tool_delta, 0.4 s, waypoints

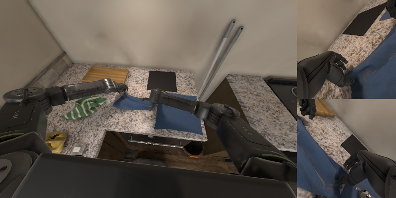R 34 588 412, 0 100 2, 7 -2 100, 26, tips 13 20 104, 18 59 105, 4 59 105, -10 60 102, -24 61 92. L -183 588 473, 1 100 2, -37 2 -93, 37, tips 13 -19 104, 18 -77 105, 3 -60 105, -10 -62 103, -23 -64 92. Base. Head 6 54. Camera 1540, 0 81 58, 100 0 0

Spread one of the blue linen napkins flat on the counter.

R500500500500500500499t500500500i500499501m500500500r500500500l500500500 L500500500500500500493t500498500i500509500m500501500r500501500l500502500 B500500500
